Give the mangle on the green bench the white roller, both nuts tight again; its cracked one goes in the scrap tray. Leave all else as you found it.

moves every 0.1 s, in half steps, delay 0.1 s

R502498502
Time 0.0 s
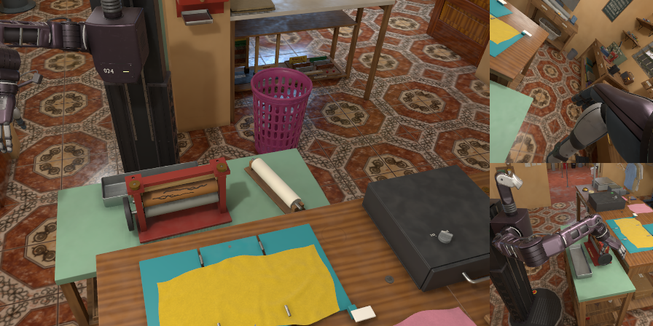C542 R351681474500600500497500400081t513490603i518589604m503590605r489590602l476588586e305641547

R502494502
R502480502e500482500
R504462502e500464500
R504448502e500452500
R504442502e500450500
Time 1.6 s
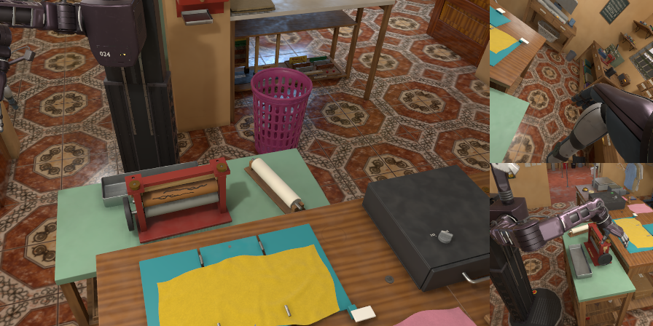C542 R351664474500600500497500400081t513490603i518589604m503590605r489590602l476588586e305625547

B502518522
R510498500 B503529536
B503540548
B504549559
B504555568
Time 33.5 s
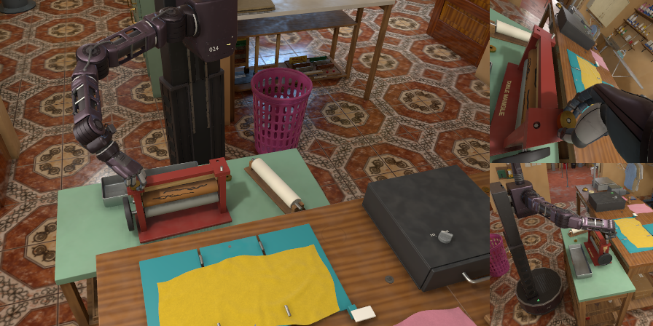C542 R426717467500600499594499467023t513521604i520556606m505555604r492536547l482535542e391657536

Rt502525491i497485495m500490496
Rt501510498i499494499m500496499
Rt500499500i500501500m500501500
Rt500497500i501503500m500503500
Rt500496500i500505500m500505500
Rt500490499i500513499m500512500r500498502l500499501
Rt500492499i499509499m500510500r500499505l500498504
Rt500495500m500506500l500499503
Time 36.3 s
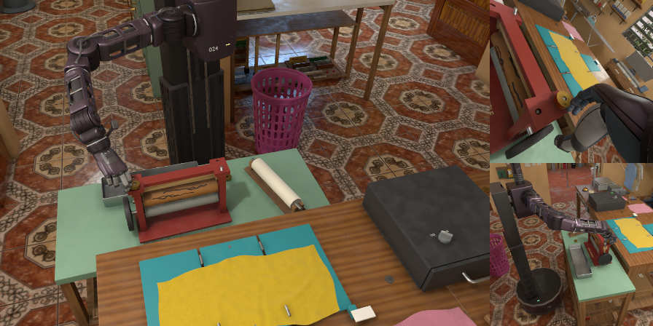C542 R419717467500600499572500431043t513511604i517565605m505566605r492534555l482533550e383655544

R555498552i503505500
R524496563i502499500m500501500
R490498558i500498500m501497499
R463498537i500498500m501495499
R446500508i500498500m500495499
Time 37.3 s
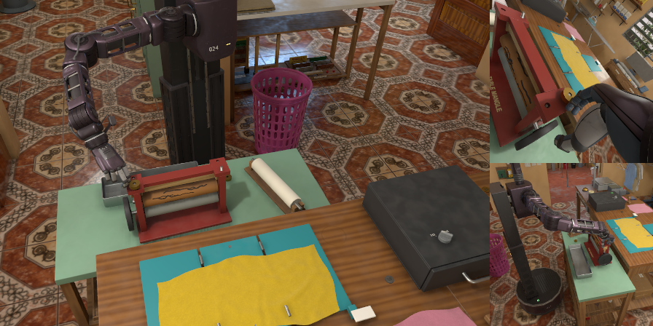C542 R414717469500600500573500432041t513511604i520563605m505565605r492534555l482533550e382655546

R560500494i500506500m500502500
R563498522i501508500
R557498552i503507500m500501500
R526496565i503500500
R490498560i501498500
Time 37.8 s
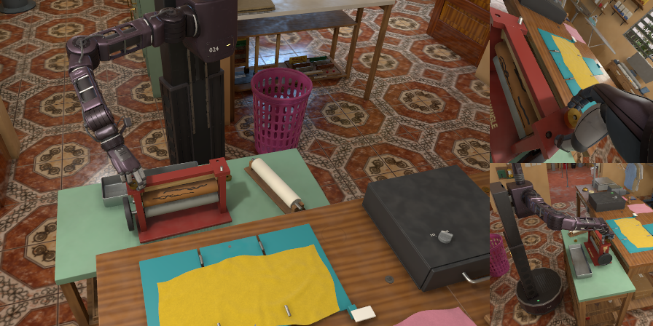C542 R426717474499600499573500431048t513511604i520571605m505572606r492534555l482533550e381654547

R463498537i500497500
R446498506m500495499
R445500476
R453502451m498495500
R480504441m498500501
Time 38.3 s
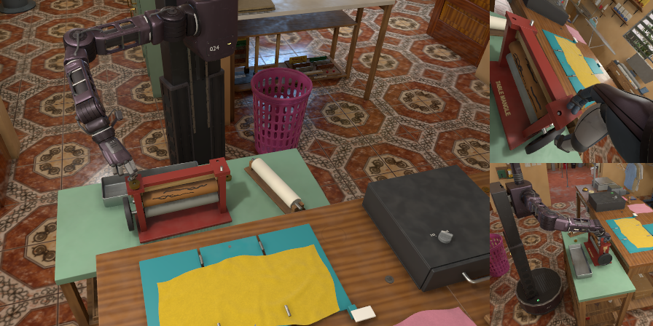C542 R415716475500600499573499432043t513511604i520567605m507565604r492534555l482533550e379654550

R512504446m498501501
R541500465m499502500
R560500494i501506501
R563498524i502507501m500502500
R555498552i503506500
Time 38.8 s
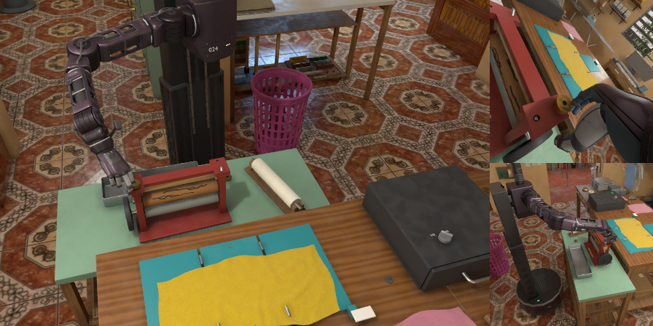C542 R422717468500600500572500431046t513511604i518571606m505567605r492534555l482533550e383655544

R524494563i502499500
R490496558i500498500m501497500
R463500537m501494499
R446500508i500498500m500493499
R445500478m499492499
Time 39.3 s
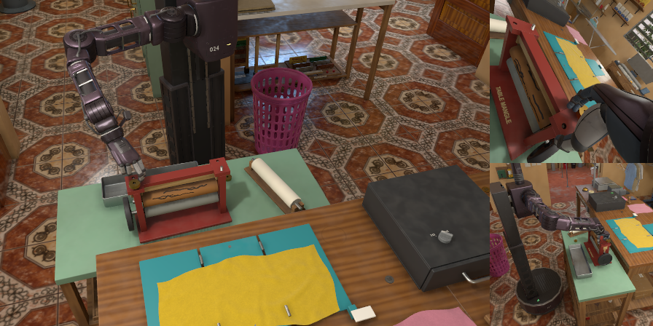C542 R421716479500600500573500432046t513511604i520569605m508570605r492534555l482533550e378653551

R455500453i500499500
R480504441
R512502446m499501501
R539500465m499503500
R560500494i500506500m500503500
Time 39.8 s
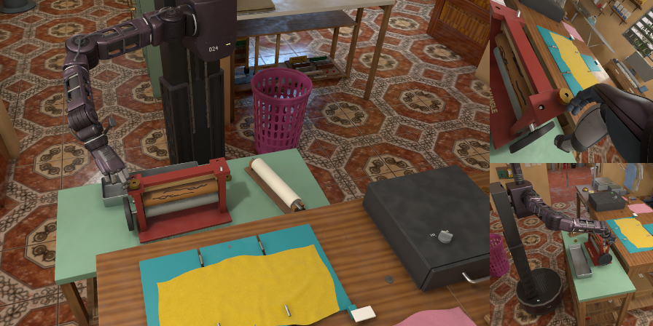C542 R416716468500600500573500431041t513511604i519562605m505565605r492534555l482533550e383655545

R560500512i502508500
R545498519i503508500
Ri503501500
Ri501498500
Ri500497500
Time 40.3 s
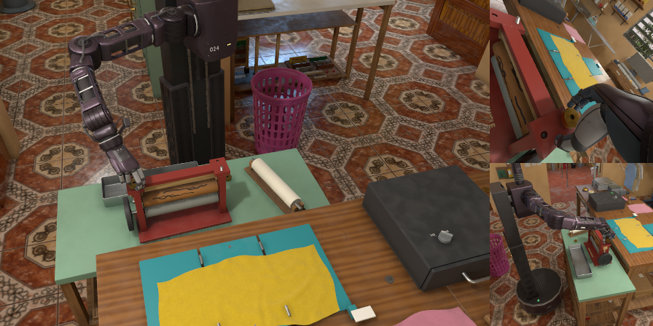C542 R424716470500600500573500431046t513511604i520571605m505569605r492534555l482533550e383655544

Rm500499500
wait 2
R502498502
R506498512m500498500
R513498534
R508498552
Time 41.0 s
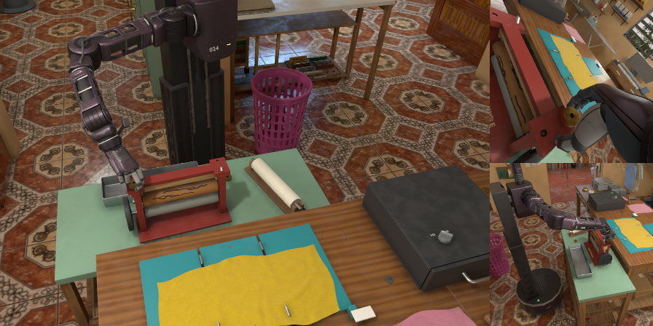C542 R424716470500600500573500432046t513511604i520568605m505569605r492534555l482533550e382655545

R490498556m500495500
R465498537
R446498506m499495500
R445500476
R455504451
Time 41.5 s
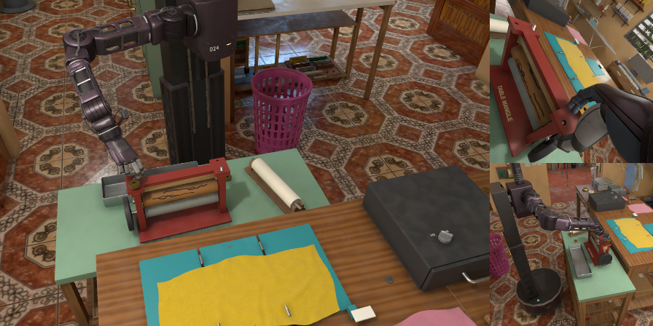C542 R418715479500600499573500432043t513511604i520568605m506565605r492534555l482533550e378653551

R484506443
R514502448m499502500
R539500469m500502500
R558498496i501504501m500502500
R560496510i502504501
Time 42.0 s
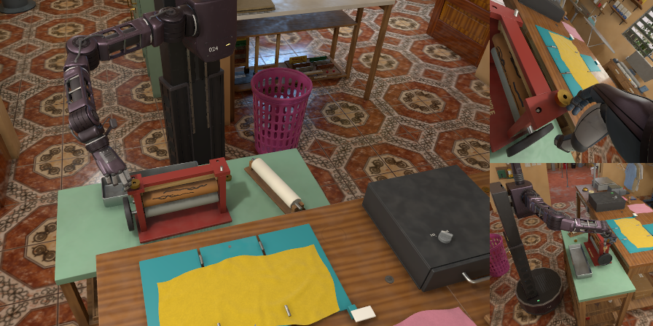C542 R418716467500600500573500431044t513511604i518567605m505566605r492534555l482533550e383655544

R546496507
R524496497i501498500
Ri500498500
hold
hold
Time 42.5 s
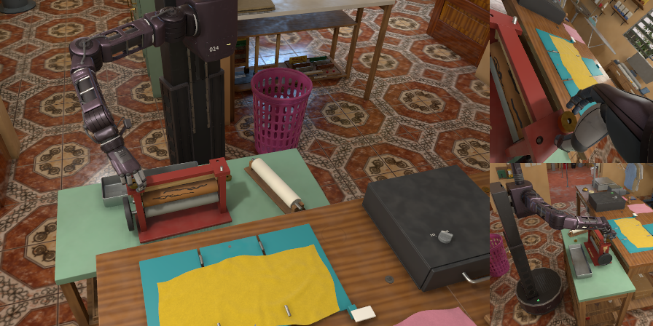C542 R426716468500600500573500431044t513511604i520568606m505567605r492534555l482533550e385656542

Rt500505501i500494500m500495500
hold
Rt500505500i500494499m500495499
R502500500t500505500i500493500m500495500
Rt500505500i500494500m500495500
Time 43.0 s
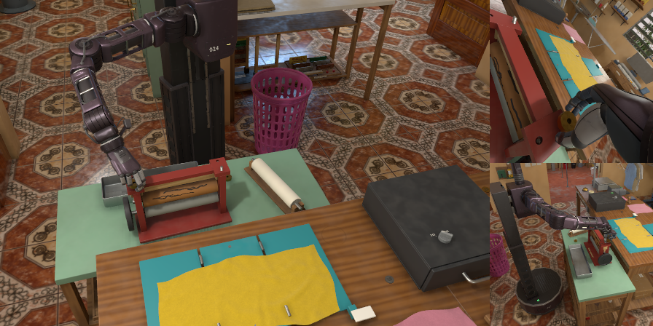C542 R426716468500600500573500432033t513516605i520561605m505562605r492534555l482533550e385656542

Rt500504500i500495500m500496500
Rt500505500i499496500m500495500
Rt500500499i499499500m500495500
Rt500504499i499496499m500499499
Rt501513497i499492498m500496498r500500499l501500499
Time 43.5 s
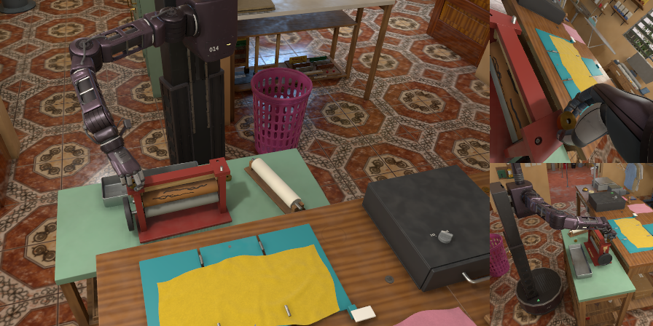C542 R426716467500600500573500432027t513518605i520557606m505557606r492534555l482533550e385656542

Rt501519495i499490497m500494497r500500497l501500498
hold
Ri499490497m500493497l500500498
Rt503517495r500500498l500500498
Rt503518495m500492497r500500498
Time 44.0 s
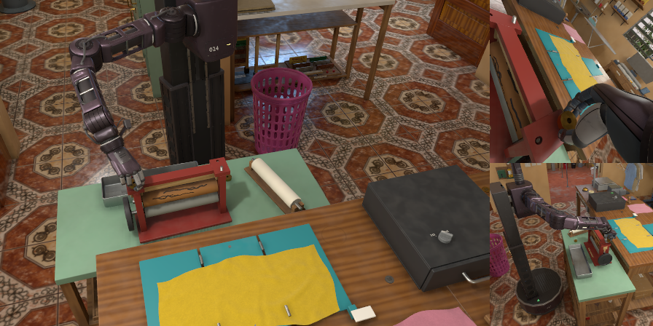C542 R426716468500600500573500432024t512520604i521556606m505556605r492534552l482533547e385656542

Rr500500498l500500498
Ri498489497r500500498
R502496502t503519495r500500498l500501498
R502484502t503520494r500500498
R502470502m500492497r500501498l500501498
R502458502t503521494i498488496
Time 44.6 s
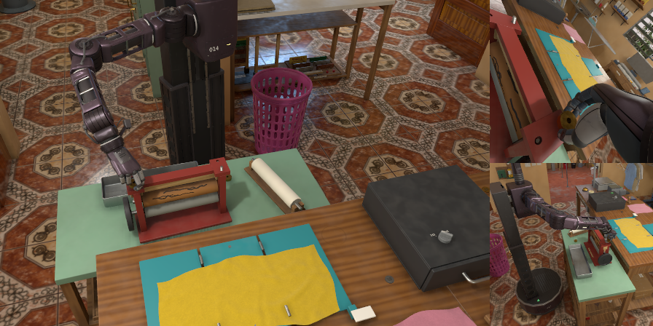C542 R426715467500600500573500432024t512520604i520556606m505556605r492534548l482534544e384655543

R498456502500502500500t503522493i498487496m500491497l500501499
R478470505500512500500t503523493r499501499
R456486509500524500500
R442500510500534500500
R440508508500538500500
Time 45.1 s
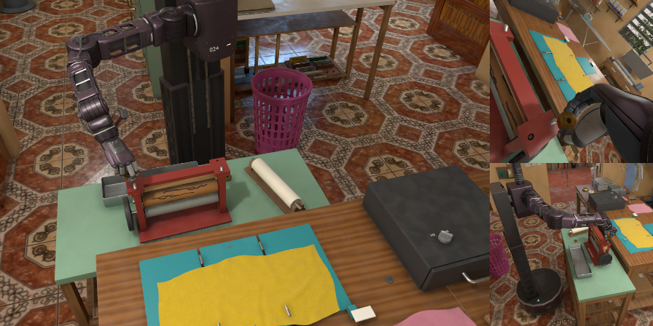C542 R420708468500600500565500424023t512520604i521556606m505556605r491536547l482535543e380653547

R444536508500532500500
R450570507500524502500
R458594507500518502500
R468606505500516500500
R474608505500516500500
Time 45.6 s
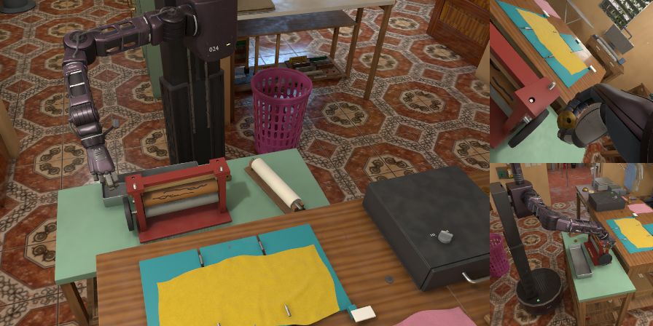C542 R407723470500600500546500411023t512521604i521556606m505556605r491536547l482535543e380654549

R476608505500514500500
R478608503500514500500
R478604503498512502500
R480602503498512502500
R480596503500512502500
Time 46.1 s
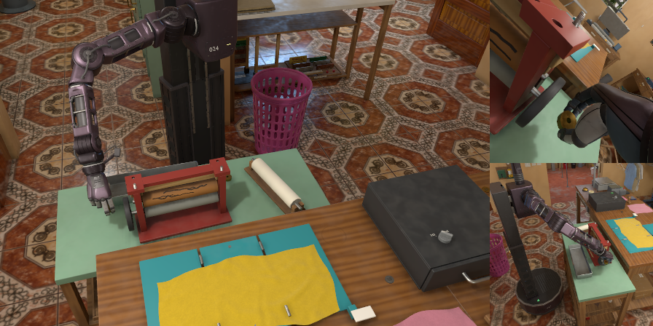C542 R400750470500600500535500406023t512521604i521556606m505556605r491536547l482535543e387664541

R486580504500510500500
R494560504
R502538504
R504524502t504519494i498489497m499492497r500501500
R504512502t502508498i499495499m500497499
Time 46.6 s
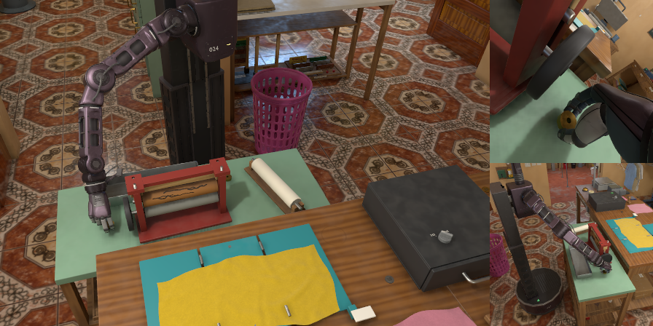C542 R398766470500600500530500405023t512521604i521556606m505556605r491536547l482535543e392677540

Rt500499500i500501500m500501500r500499500
Rt499497500i500503500m501503500r500499500
Rt499496500i500505500m500505500
Rt500490500i500512500m500511500r500500502l500498502
Rt500492500i500509500m500509500r500499503l500499502
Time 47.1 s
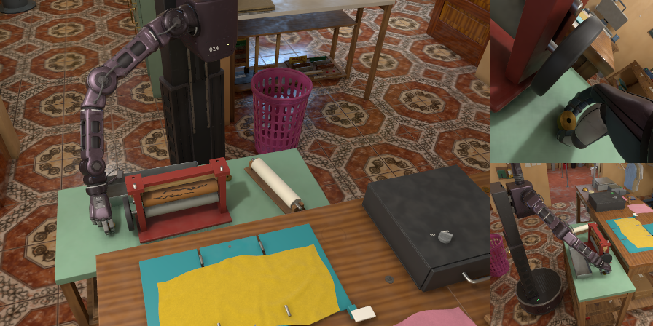C542 R398768471500600500530500405031t512517604i520561606m505560605r491535547l482535543e393678540

Rt500496500r500499506l500498505
Rl500500503
Rl500500502
Ri499499499r500500502l501500501
Rr500500502l501500501
